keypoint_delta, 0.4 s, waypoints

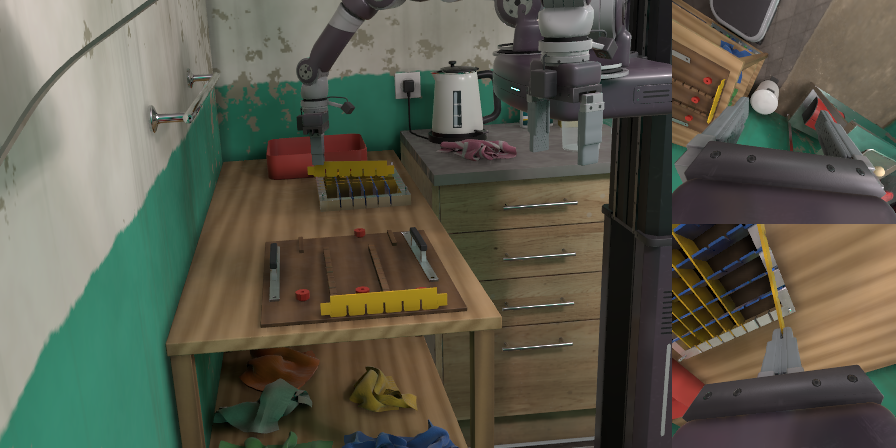R -71 442 1943, 0 100 -3, -17 -3 -99, 2. L 306 253 1095, 1 100 0, 41 0 -91, 94. Base. Camera 571, -2 30 95, 100 6 0

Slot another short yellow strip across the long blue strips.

R523525554497499500506500508 L500500500 B500500500
